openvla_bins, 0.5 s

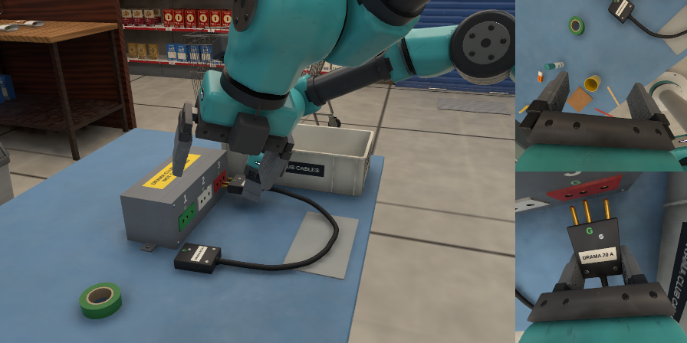R -3 36 959, -25 83 50, 32 -41 85, 55. L -38 -7 505, -33 72 61, 94 15 32, 94. Camera 486, -1 -90 -43

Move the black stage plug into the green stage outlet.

124 135 92 128 128 128 119 128 128 127 128 128 128 255
